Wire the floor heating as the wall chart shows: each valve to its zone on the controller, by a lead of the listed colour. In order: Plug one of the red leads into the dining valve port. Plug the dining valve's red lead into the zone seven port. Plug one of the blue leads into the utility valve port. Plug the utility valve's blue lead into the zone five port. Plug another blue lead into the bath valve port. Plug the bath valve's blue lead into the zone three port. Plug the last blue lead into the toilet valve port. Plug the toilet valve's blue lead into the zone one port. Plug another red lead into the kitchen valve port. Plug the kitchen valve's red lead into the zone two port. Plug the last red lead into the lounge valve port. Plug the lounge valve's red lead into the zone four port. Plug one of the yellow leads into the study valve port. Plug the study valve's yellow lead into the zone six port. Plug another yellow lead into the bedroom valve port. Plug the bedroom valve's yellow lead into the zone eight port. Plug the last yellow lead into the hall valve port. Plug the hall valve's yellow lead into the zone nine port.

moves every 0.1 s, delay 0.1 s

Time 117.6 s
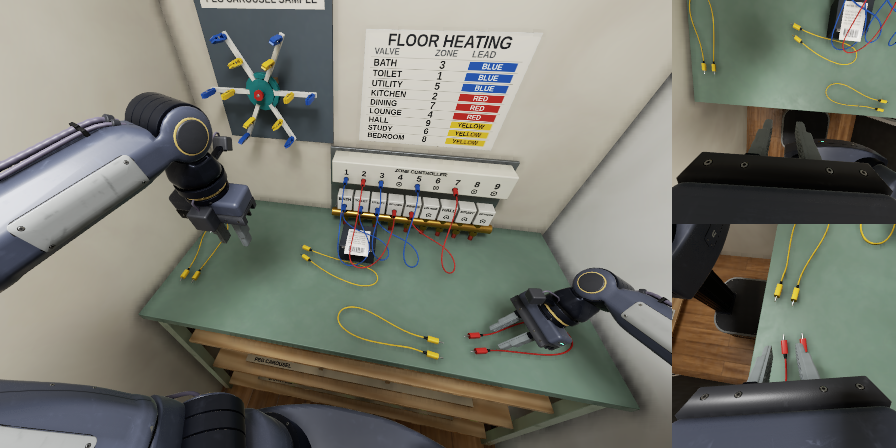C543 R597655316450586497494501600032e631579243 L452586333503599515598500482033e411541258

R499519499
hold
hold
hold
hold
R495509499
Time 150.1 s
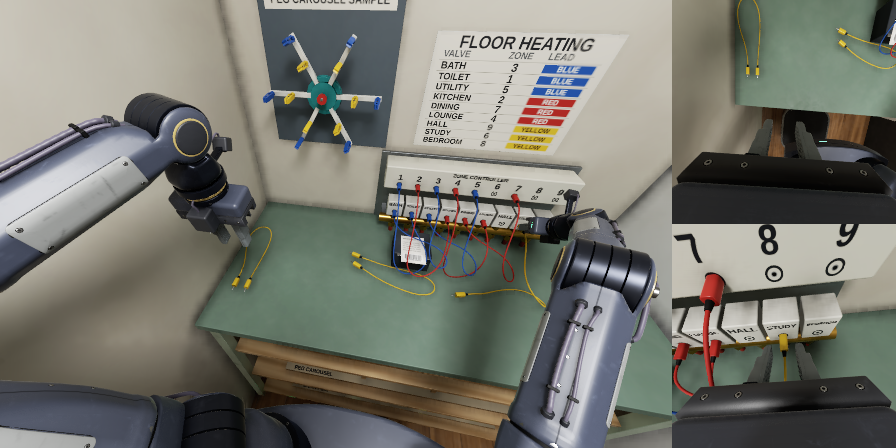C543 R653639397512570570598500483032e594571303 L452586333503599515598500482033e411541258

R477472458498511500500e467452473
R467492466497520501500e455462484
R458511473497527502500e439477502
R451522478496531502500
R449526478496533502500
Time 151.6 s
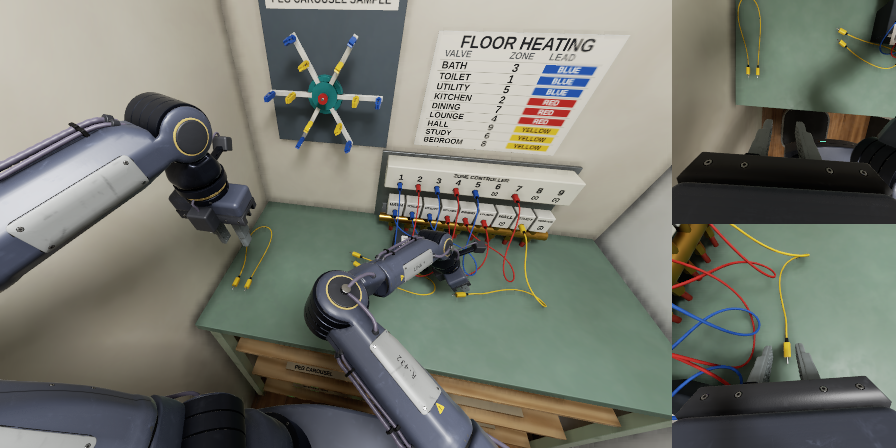C543 R594659358560580505508500400032e500596305 L453586333503599515598500482033e412541258

hold
hold
R501500499
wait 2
R502500499
hold
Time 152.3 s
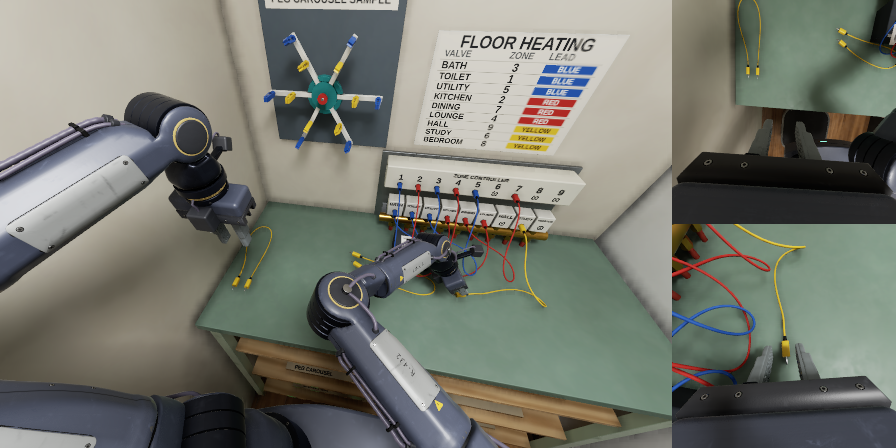C543 R594662357560580503506499400032e501598306 L453586333503599515598500482033e411541258

hold
R501500499
hold
R501495499
R501482499
R501466500501499500500
R503453501501495501500e502473493
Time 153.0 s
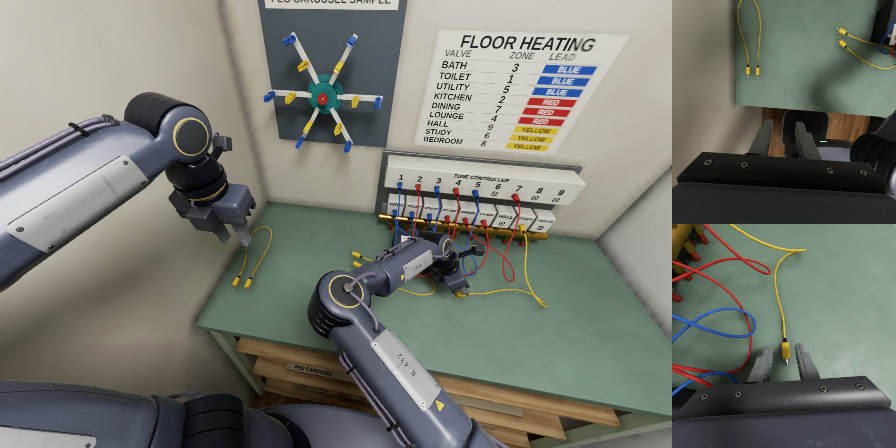C543 R594659357560580503506499400032e501596306 L453586333503599515598500482033e411541258

R507452504500488500500e505467492
R511467510500477500500e511459491
R513484514500469500500
R513494514500466500500
R511498514501464500500
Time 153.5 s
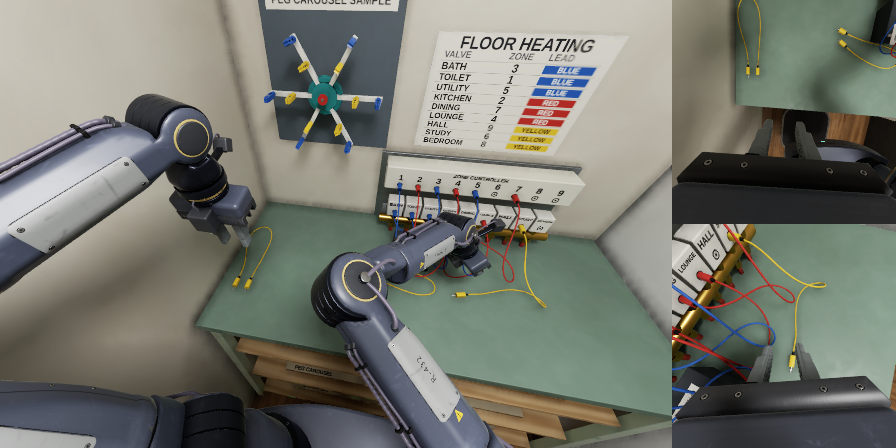C543 R598641362556580521536500407032e506577301 L453586333503599515598500482033e411541258

R508500512501463500500
R506500510500464499500
R504499508500464499500
R502498507501464500500
R501497504501464500500
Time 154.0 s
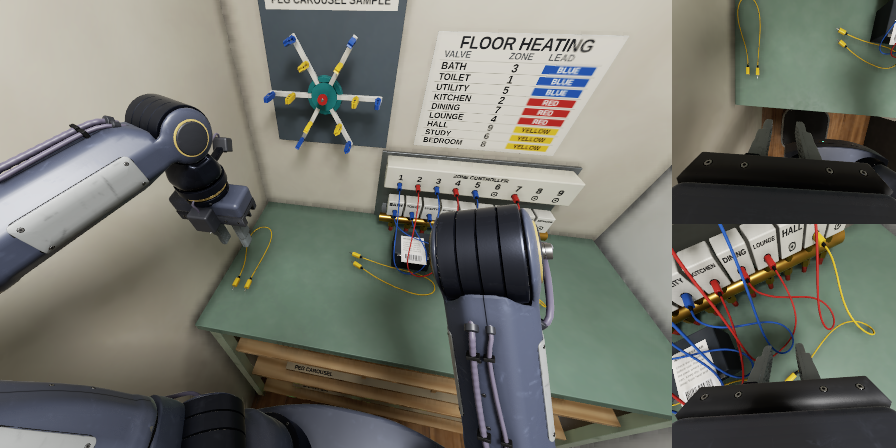C543 R602641368531580551586500449032e543546292 L453586333503599515598500482033e411541258

R501497502501463500500e573495476
R499498499500463500500
R498498496500463500500
R499498493500463500500
R500500490500464500500
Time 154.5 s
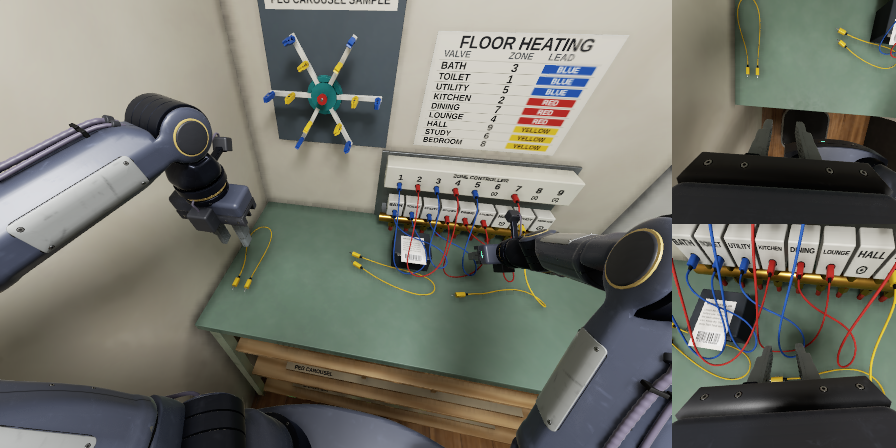C543 R601640369493580560599500512032e579542281 L452586333503599515598500482033e411541258

R501501488500463501500
R501500486500464501500
R503501483500464500500
R503504482501464500500
R502511482500466500500
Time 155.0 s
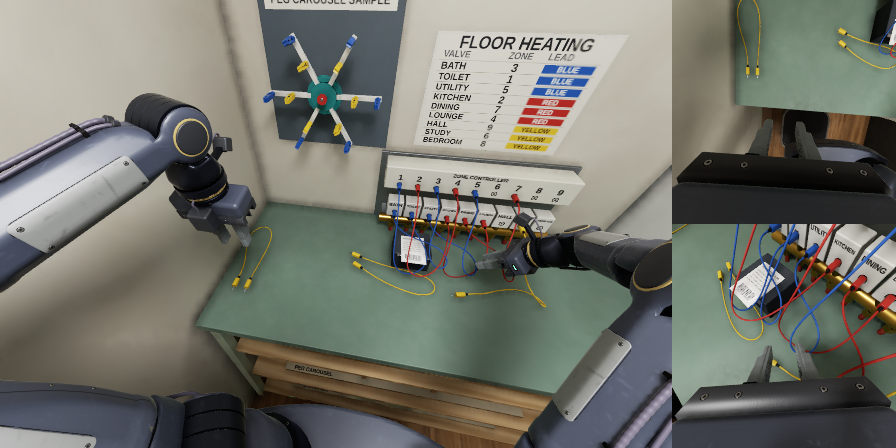C543 R602640363457580543570500571032e591550284 L452586333503599515598500482033e411541258

R499520485500470500500e511525522
R494534490500474500500
R489542495500481500500
R488540498500487500500
R490530499500492500500
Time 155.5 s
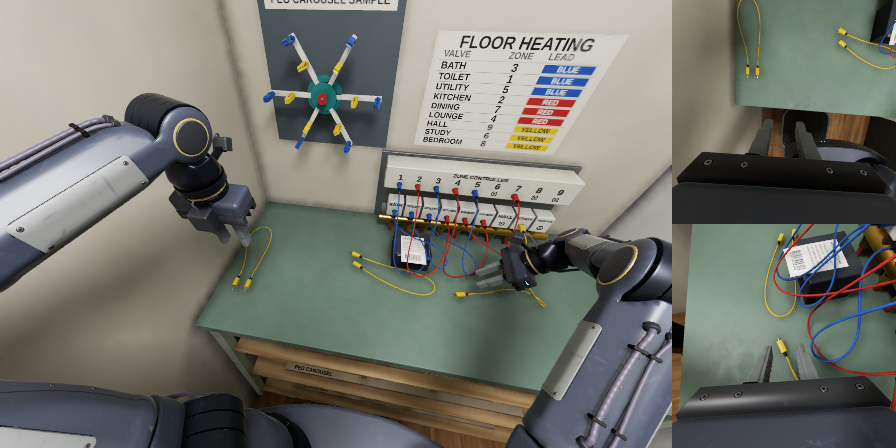C543 R600654357441579516526500597032e598563294 L452586333503599515598500482033e411541258

R494516499
hold
hold
hold
hold
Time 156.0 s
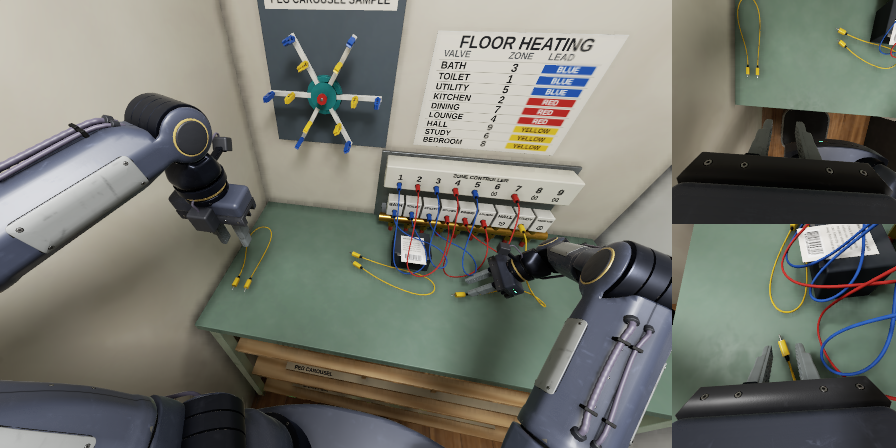C543 R598662357440579512519500598032e599568298 L452586333503599515598500482033e411541258

R499499500
hold
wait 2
R494509499500499499500
R490519500
R491523500
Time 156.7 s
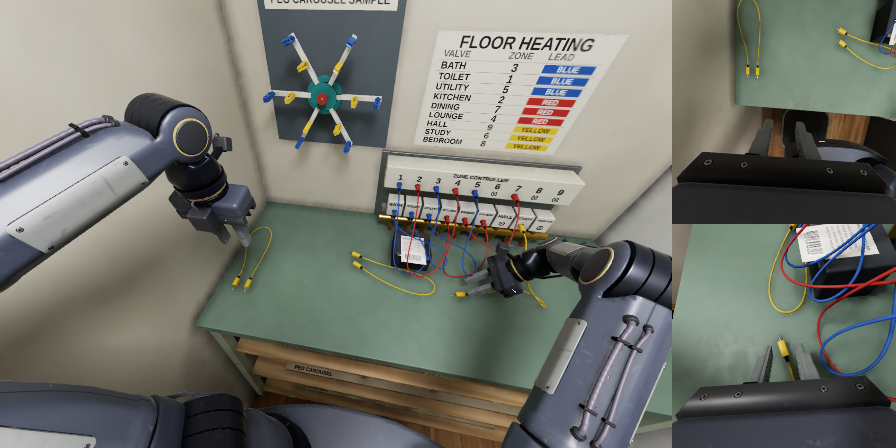C543 R597664357441580511519500598032e598569298 L452586333503599515598500482033e411541258

R496520499500500500468
R499512499
hold
hold
hold
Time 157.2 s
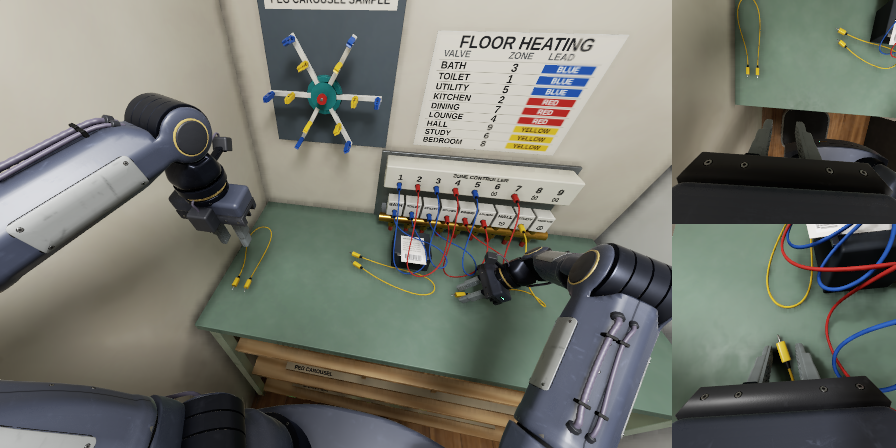C543 R595672357441580511518500598032e599573301 L452586333503599515598500482033e411541258

hold
hold
hold
R500497499
R501484499500502500500
R503468499500504500500e494480490
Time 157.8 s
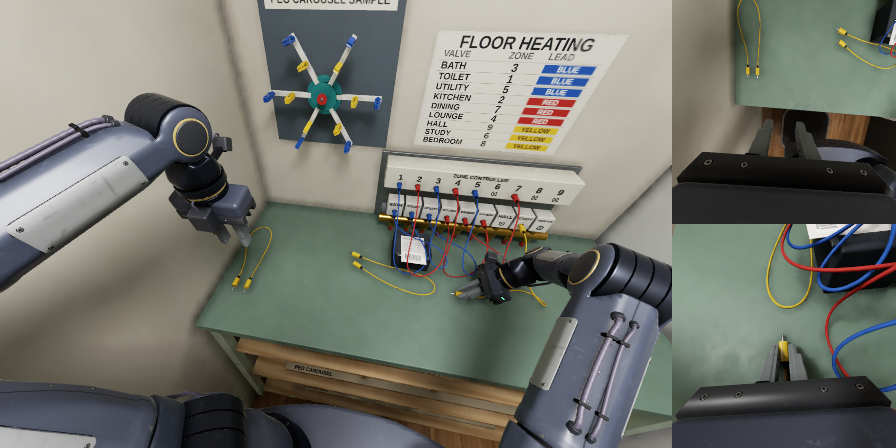C543 R595672357441580511518500598012e599573301 L452586333503599515598500482033e411541258

R506454502501508500500e491473485
R507446508500513500500
R507444519500521500500
R508448530500527500500
R511456537500533501500
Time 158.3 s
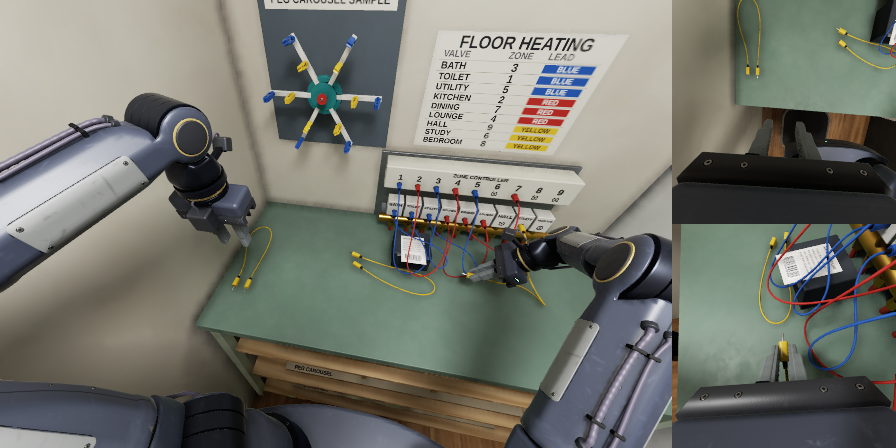C543 R598649361445580523538500593012e594559293 L452586333503599515598500482033e411541258

R514465541501536501500
R517471539501537500500
R521472535501537500500e479490503
R524473530500538500500
R526474525500538500500
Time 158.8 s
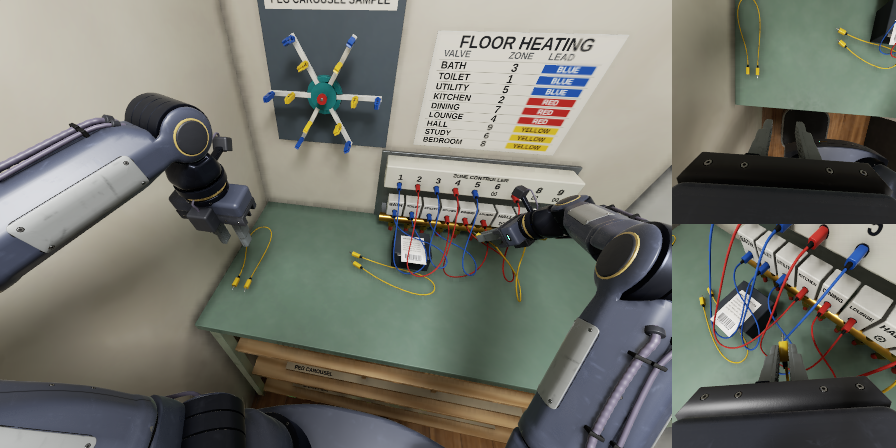C543 R606630382469580552586500552012e586552290 L452586333503599515598500482033e411541258

R528475520500537500500
R528477517501534500500
R525485521501527500500
R520494527500519500500
R513501530500510500500
